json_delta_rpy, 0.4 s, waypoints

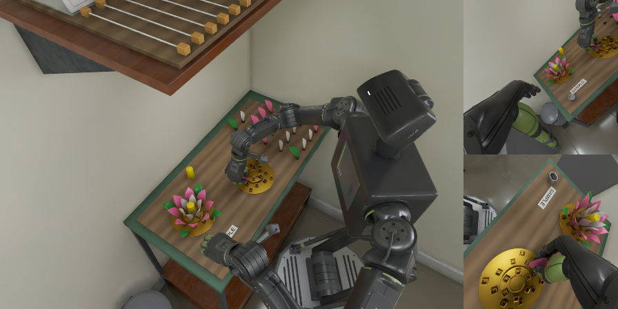R 403 -217 93, -26 -40 -88, 53 70 -47, 3, tips 15 37 125, 23 56 126, 6 55 126, -10 42 56, -22 42 51. L 461 202 310, 0 0 -100, -70 72 0, 96, tips 15 12 123, 21 -106 124, 4 -106 125, -13 -107 122, -28 -104 102. Base. Camera 409 547 1192, 3 -63 -78, -100 0 -4

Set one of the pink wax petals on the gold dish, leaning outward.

{"right": {"position": {"x": 0.1, "y": -0.9, "z": -1.9}, "rotation": {"roll": 0.0, "pitch": 0.1, "yaw": 0.5}, "grip": 0.00, "thumb": {"thumb_x": 1.9, "thumb_y": 15.0, "thumb_z": -5.0}, "index": {"index_x": -1.4, "index_y": -7.9, "index_z": -3.0}, "middle": {"middle_x": -0.2, "middle_y": -6.7, "middle_z": -3.8}, "ring": {"ring_x": -0.1, "ring_y": 0.2, "ring_z": -0.1}, "little": {"little_x": 0.7, "little_y": -0.8, "little_z": 0.7}}, "left": {"position": {"x": 0.2, "y": 0.0, "z": -0.1}, "thumb": {"thumb_x": 0.0, "thumb_y": -0.1, "thumb_z": 0.0}}, "base": {"forward": -0.2, "left": -0.1, "turn_left": 0.0}}
